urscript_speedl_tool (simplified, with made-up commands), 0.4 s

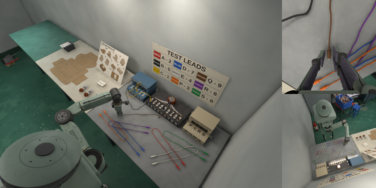R -224 1077 698, -1 100 0, 10 0 -100, 22. Base. Camera 1122, -3 77 64, 100 4 0

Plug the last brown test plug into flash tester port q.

speedl(in_tool([0.004, -0.001, 0.054, 0.01, 0.01, 0.00]), a=5)
rq_move(219)
set_base([0.000, 0.000, 0.000])
